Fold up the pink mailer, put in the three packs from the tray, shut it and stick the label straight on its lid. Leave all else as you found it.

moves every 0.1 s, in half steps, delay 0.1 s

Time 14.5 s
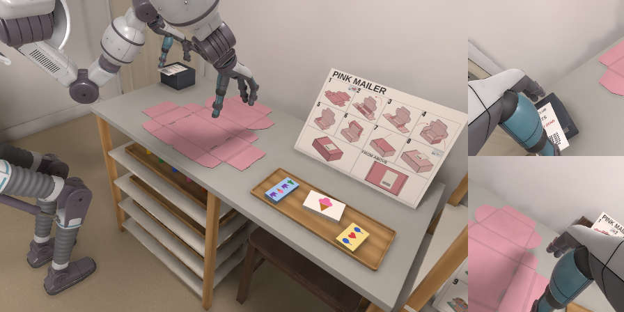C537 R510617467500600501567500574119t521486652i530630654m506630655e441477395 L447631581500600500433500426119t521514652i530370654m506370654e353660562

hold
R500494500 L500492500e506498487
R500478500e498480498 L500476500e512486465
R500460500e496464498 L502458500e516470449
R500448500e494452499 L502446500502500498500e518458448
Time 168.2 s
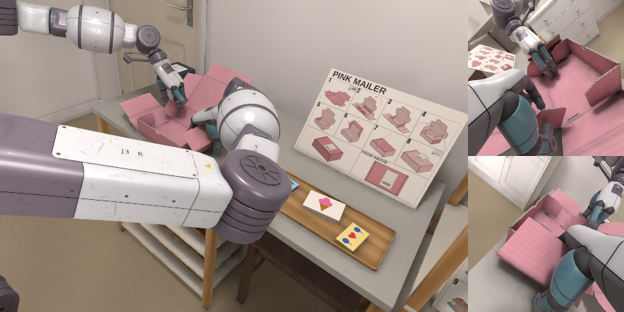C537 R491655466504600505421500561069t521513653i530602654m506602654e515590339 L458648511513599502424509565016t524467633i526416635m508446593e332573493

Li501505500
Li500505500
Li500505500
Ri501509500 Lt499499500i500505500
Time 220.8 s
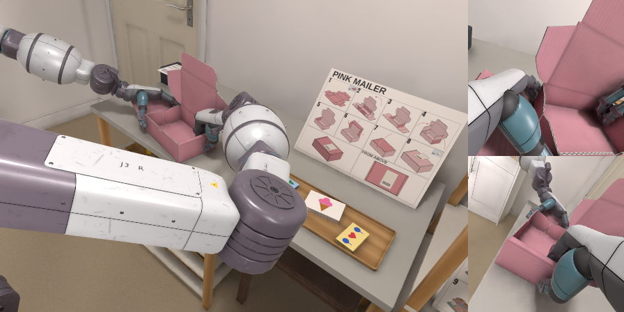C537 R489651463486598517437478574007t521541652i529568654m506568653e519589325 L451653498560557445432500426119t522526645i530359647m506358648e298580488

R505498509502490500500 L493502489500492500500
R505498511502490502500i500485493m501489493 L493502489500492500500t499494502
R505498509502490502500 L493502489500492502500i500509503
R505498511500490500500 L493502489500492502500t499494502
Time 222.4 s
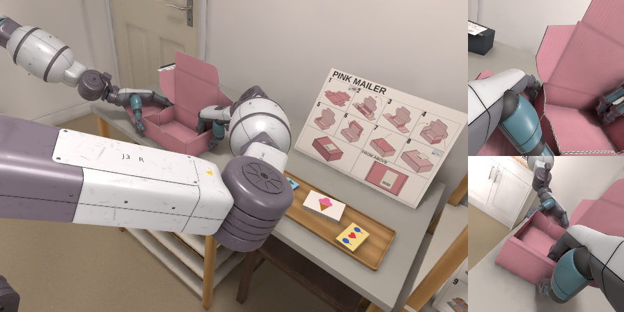C537 R492651467483598514425478562007t521541652i530567653m506568652e516591336 L447653494569557455446500416119t525526645i530359646m506358648e299565492

R496498500t500500499i499500500m501500500 L500502498t499496502i499507503
Rt500501500 Lt498496502
Lt498495502i499506502
Ri500499499 Lt497495502
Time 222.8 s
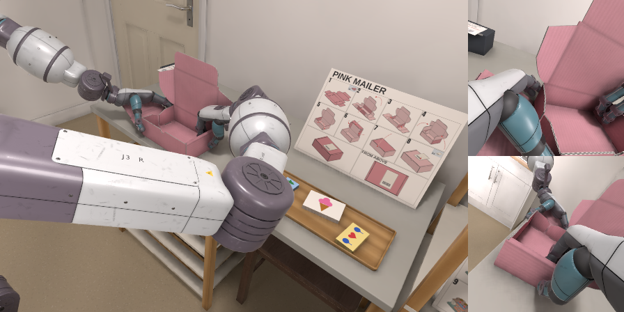C537 R491651467483597514425478562012t521537652i529569654m506569653e516591336 L447653494569557455445500416119t523528645i530359647m506356646e299565492

Lt497495502
Rt501505498 Li499505502
Ri501498499
Rt501506498 Lt498496501i500502500m500499499
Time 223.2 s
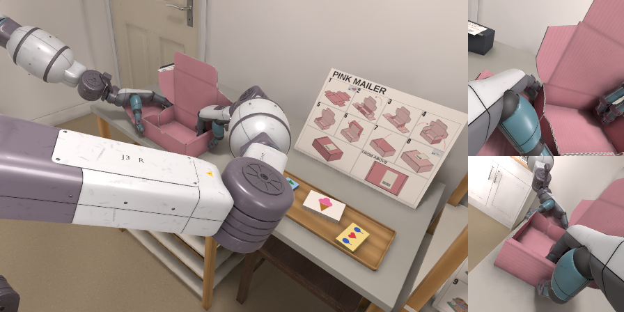C537 R491651467483597515425477562012t521537652i529569654m506569653e516591335 L447653494569557455446500416119t521528645i530359646m506356646e299565492

Rt500503501i501501501m500502501 Lt499497501i500502500
Rt501506500i500499500m500500501 Lt503498501i500501500
Rt501511498i500495498m500498499 Lt502498500
R500500500t501510498 Lt502498500i500501500
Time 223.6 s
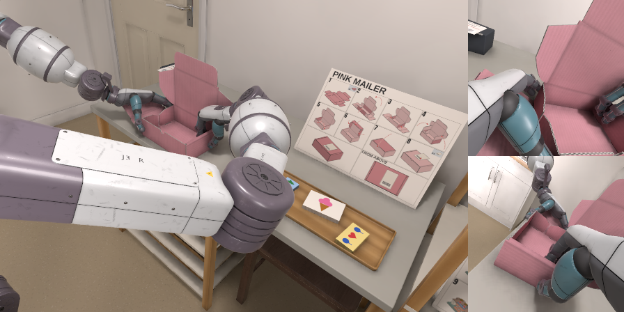C537 R491651467483597515425477562012t521538653i530570654m506571654e516591335 L447654494569557455445500416119t522527644i530358645m506356645e299565492

Rt501507498i500496499m500497499 Lt500499500i499501500
Rt500504499i500498500m500499500 Lt497500500i499500500
Rt500503499 Lt496500500
Rt500502500i500499500 Lt496500499
Rt500501500m500499500 Lt496500499
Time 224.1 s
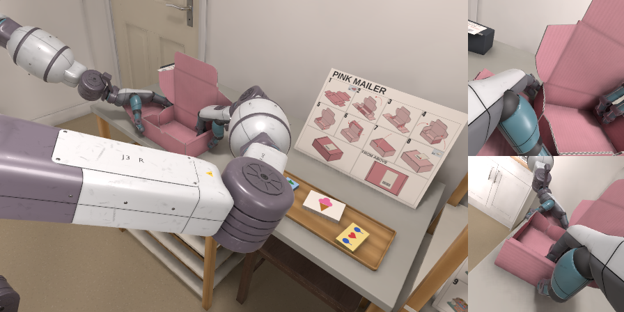C537 R491651467483597515425477562011t521539653i530570654m506570654e516591335 L447654494569557455445500416119t521527644i529357644m506355645e299565492

Rt500501500i500499500m500499500 Lt496500499
Rt500501500i500500499m500500499 Lt498500499i500500501
Rt500500499m500501500 Lt499501499
Ri500501500 Lt501501499i501500500
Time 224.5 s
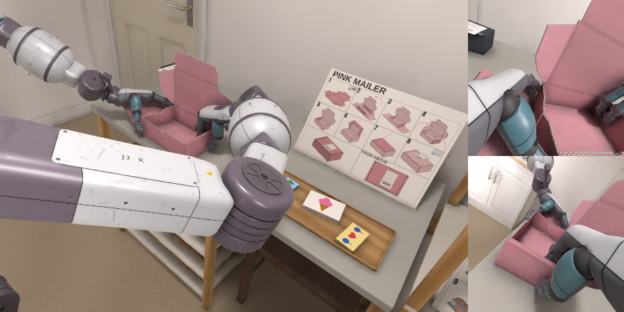C537 R491651467483597515425477562013t521538653i530571654m506571654e516591335 L447654494569557455445500416119t518527643i530355644m506355645e299565492

Rt500499500i500501500m500501500 Lt501501500i500502500
Rt500499500 Lt502501500
Rm500501499 Lt503501500i500503501
hold
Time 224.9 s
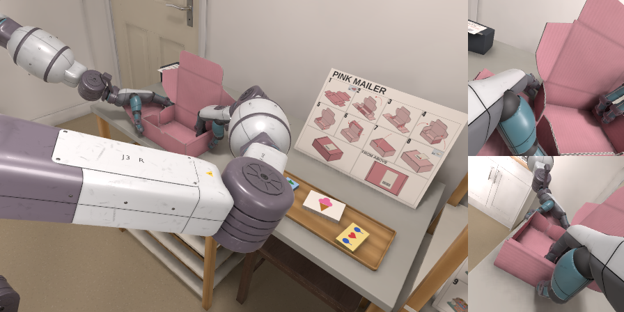C537 R491651467483597515425477562016t521536653i530572654m506573654e516591335 L447654494569557455445500416119t519529642i530354643m506355645e299565492

Lt502500501
hold
Rm500499500 Lt501499501
Rt501501500
hold
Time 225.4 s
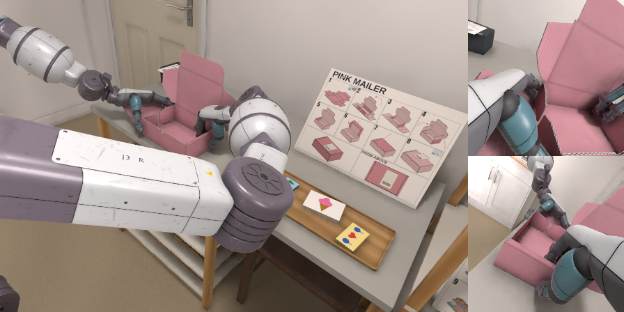C537 R491651467483597515425477562017t521536653i530573654m506573654e516591335 L447654494569557455445500416119t521529643i530355644m506355645e299565492

Rm500499500 Li499503502
Rt500502500i500499500 Li500501500m500501501
Rm500498500 Lt500495502i500503501m500501500
Ri500498500 Lt500491504i500506502m500503501
Lt500488505i499508504m500503501
hold
Li499508503m500502500
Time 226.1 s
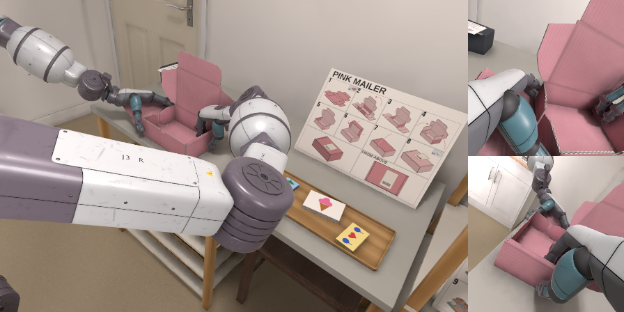C537 R491651467483597515425477562016t521536653i530572655m506572654e516591335 L447654494569557455445500416119t520525645i530357645m506358646e299565492

Rt500502499 Lt502493503
Rt500503499i499499499 Lt503496502i500505502
Lt503497501m500499500
Rm501500499 Lt502497501i499503502
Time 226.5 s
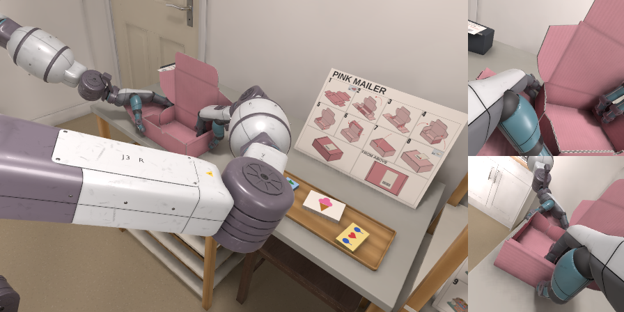C537 R491651467483597515425477562016t521536653i530572654m506572654e516591335 L447654494569557455445500416119t521524645i530357645m506360646e299566492

Rt501503499 Lt501499500i499503501m500498500
Lt501500500i499502501
Ri501499500 Lt500501500i500501501m500498500
Lt500501500
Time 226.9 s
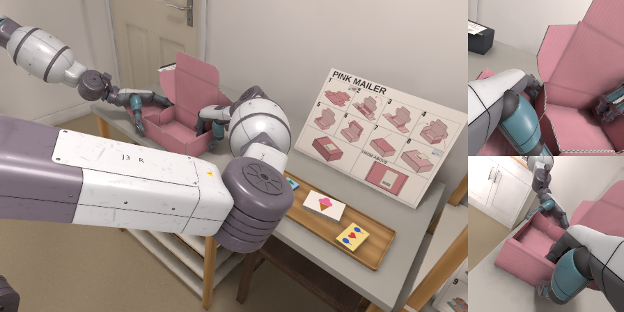C537 R491651467483597515425477562016t521536652i529572654m507573653e516591335 L447654494569557455445500416119t522525645i530356645m506358646e299566492

Rm499499500 Lt500501500i500502501
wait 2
Lt501496501i500505502m500501500
Lt501492503i500508503m500502501
Lt500491503i500508503m500503500
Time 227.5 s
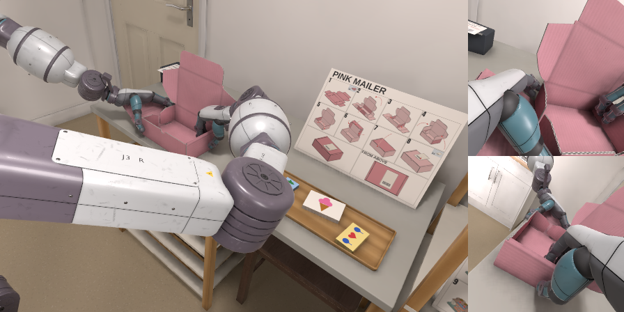C537 R491651467483597515425477562016t521536652i530572654m506573654e516591335 L447654494569557455445500416119t521527644i530355644m506357647e299565492

Rt500503500 Lt500490504i500509503
Ri500499499 Lt501490504i500508503m500502500
Lt502490504i500509504
Rt500504500 Lt502489504m500501501
